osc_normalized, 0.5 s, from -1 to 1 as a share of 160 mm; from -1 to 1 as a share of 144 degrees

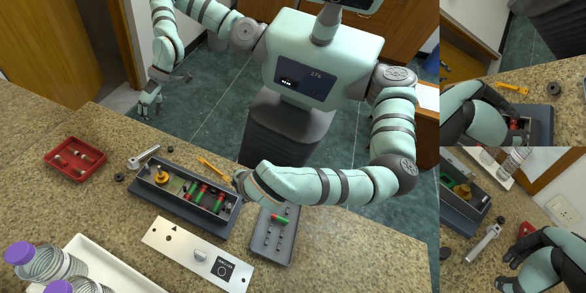R 487 -350 111, 0 0 -100, 99 -15 0, 19, tips 13 24 104, 20 55 105, 6 55 105. L 570 16 102, 9 10 -99, 60 79 13, 8, tips 13 -24 105, 13 -54 105, 5 -36 62. Base. Camera 852 72 646, -56 -27 -79, -52 85 8

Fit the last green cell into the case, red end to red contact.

[0.000, 0.000, 0.000, 0.000, 0.000, 0.000, 0.54, 0.000, 0.000, 0.000, 0.000, 0.000, 0.000, 0.000, 0.000, 0.000, -0.191, 0.553, -0.162, 0.003, -0.002, -0.231, 0.78, 0.000, 0.000, 0.000, 0.000, 0.000, 0.000, 0.000, 0.000, 0.000, 0.000, 0.000, 0.000]
